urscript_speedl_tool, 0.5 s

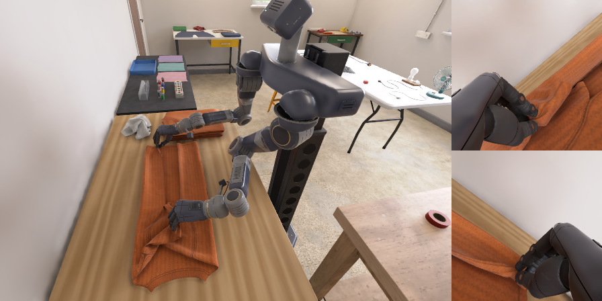R -321 671 873, -52 85 -11, -83 -53 -18, 0, tips 15 36 125, 22 50 125, 4 48 126, -12 47 122, -28 49 109. L -149 662 435, -51 86 0, 86 51 0, 0, tips 15 -37 125, 25 -50 126, 4 -49 127, -12 -47 121, -28 -49 109. Base. Camera 1507, 2 62 78, 100 -4 0

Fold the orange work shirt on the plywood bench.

speedl(in_tool([0.001, -0.003, 0.008, 0.07, 0.00, 0.00]), a=5) # right
rq_move(255) # right
set_thumb([0.000, 0.000, 0.000]) # right
set_index([0.000, 0.000, 0.000]) # right
set_middle([0.000, 0.000, 0.000]) # right
set_ring([0.000, 0.000, 0.000]) # right
set_little([0.000, 0.000, 0.000]) # right
speedl(in_tool([-0.001, 0.005, 0.013, -0.02, 0.00, -0.01]), a=5) # left
rq_move(255) # left
set_thumb([0.000, 0.000, 0.000]) # left
set_index([0.000, 0.000, 0.000]) # left
set_middle([0.000, 0.000, 0.000]) # left
set_ring([0.000, 0.000, 0.000]) # left
set_little([0.000, 0.000, 0.000]) # left
set_base([0.000, 0.000, 0.000])
